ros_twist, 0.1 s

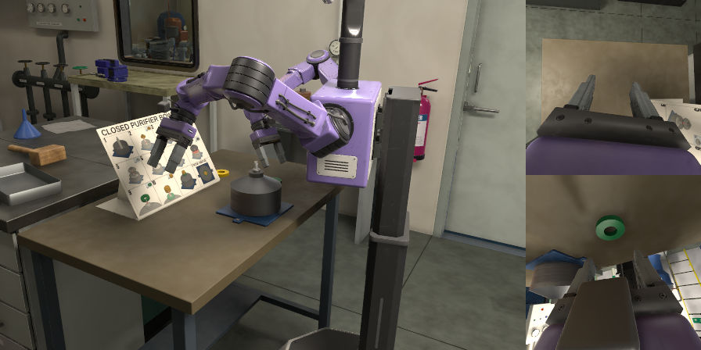R 311 -185 931, -47 31 -83, -55 -84 0, 72. L 481 332 1065, 23 51 -83, 92 -40 0, 62. Base. Camera -102 1406 1471, 26 -90 -34, -96 -28 2

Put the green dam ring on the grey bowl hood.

right_twist: {linear: {x: -0.004, y: 0.001, z: -0.136}, angular: {x: 0.00, y: 0.00, z: 0.00}}
right_gripper: {position: 0.072}
left_twist: {linear: {x: 0.000, y: 0.000, z: 0.000}, angular: {x: 0.00, y: 0.00, z: 0.00}}
left_gripper: {position: 0.062}
cmd_vel: {linear: {x: 0.000, y: 0.000}, angular: {z: 0.00}}
